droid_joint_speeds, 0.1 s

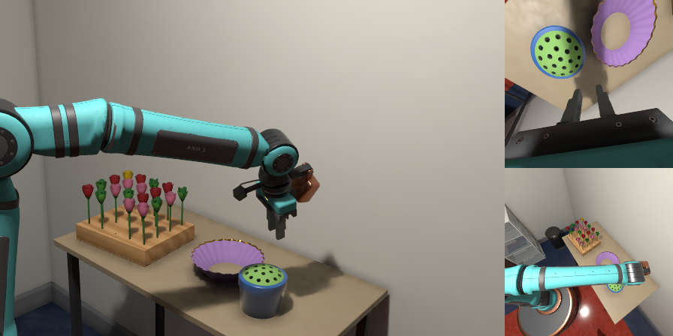R joints 42 1 101 14 66 -7, 582 -402 187, 30 2 -95, 60 77 21, 27. Base. Camera -539 -761 735, 88 34 -32, 38 -93 6

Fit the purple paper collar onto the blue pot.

[0.03, 0.20, -0.15, 0.29, 0.41, -0.54, 0.76, 0.000, 0.000, 0.00]
